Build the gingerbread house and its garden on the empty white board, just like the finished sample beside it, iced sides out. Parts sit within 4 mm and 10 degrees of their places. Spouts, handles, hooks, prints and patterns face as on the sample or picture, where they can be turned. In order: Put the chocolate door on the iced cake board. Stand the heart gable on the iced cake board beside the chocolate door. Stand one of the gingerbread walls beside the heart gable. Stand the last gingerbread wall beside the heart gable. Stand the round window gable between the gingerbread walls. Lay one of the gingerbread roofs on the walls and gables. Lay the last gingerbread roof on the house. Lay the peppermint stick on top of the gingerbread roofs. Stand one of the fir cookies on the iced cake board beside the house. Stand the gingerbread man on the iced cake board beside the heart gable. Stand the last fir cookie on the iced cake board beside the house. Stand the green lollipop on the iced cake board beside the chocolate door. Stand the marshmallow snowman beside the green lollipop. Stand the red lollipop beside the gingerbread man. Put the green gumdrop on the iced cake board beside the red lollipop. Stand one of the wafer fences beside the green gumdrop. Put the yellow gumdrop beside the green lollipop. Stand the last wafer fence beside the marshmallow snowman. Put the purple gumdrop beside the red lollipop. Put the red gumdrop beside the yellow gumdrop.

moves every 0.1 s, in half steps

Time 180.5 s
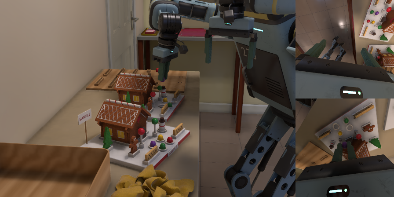C519 R515595569490599507446501416016e514529642 L556559491499600500415499552110e618518446

R497562459498488501500
R498576484500492500500
R499576496
R501560502
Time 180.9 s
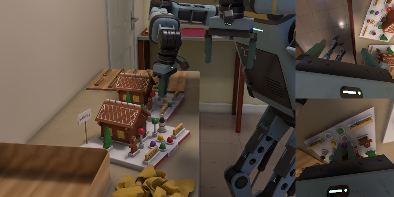C519 R515609563490599506451500413016e513537635 L556559491499600500415499552110e618518446

R501538502
R498516501
hold
R500500500
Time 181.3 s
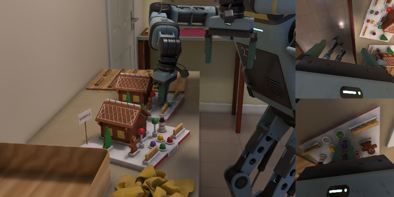C519 R515614563489599506451500413016e513540635 L556559491499600500415499552110e618518446

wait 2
R499502502
R499506502498500501500e501496502
R498510501
R500512500
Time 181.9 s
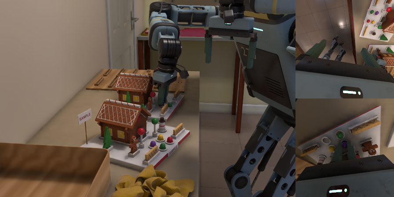C519 R514616563489599505451499413016e513540635 L556559491499600500415499552110e618518446

R500512500
R500508500
hold
hold
hold
